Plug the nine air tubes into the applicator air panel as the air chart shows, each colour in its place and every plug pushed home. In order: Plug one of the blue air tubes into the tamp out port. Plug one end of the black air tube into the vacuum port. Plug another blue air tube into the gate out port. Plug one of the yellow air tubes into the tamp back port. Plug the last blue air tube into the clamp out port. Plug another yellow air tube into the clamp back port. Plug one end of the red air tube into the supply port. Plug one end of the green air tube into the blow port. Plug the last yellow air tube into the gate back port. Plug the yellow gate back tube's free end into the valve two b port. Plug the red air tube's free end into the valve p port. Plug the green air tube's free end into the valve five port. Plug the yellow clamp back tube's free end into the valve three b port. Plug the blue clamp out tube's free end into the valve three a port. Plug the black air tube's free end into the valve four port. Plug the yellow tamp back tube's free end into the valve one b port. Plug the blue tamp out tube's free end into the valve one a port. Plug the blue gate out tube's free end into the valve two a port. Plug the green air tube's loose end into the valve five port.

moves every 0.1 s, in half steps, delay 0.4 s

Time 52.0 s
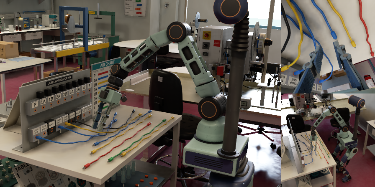C515 R454649652467588466573501432030e543533648

hold
R498502499
R494518492
R487534486
R488538484500498500500e475516501
R489532487
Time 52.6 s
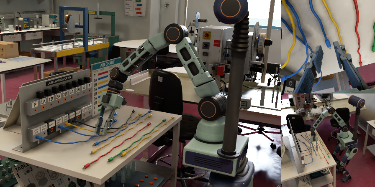C515 R458653651473588461582499442030e540536652

R492528490
R492524490
R496516493
R499506498
R499506498500500500490
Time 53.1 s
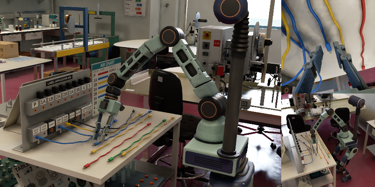C515 R455660648474588461582499443030e535539653

R499506498500500500490
R499506498500500500490
R500504500499500502490
R500504500499500502490
R498504501502502501486
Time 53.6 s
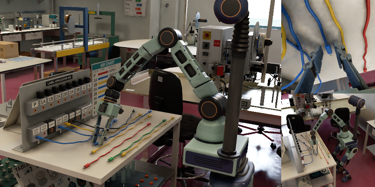C515 R454663646474588461582499443029e534541653

hold
hold
hold
R499504502500500500500
hold
